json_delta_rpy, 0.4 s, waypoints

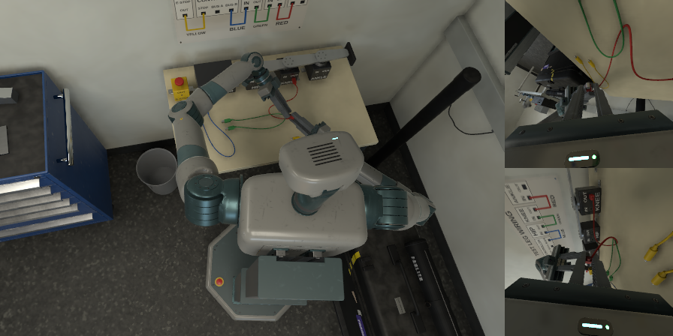R 552 -79 124, 75 63 -22, -36 11 -93, 15. L 565 -47 136, -45 -63 -63, 89 -25 -38, 24. Base. Camera -160 185 1395, 35 -7 -93, 2 -100 8

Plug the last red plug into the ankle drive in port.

{"right": {"position": {"x": 0.0, "y": 0.1, "z": 0.3}, "grip": 0.00}, "left": {"position": {"x": 15.2, "y": 40.9, "z": 21.1}, "rotation": {"roll": -0.8, "pitch": -1.7, "yaw": 3.6}}, "base": {"forward": 0.1, "left": 0.0, "turn_left": 0.0}}
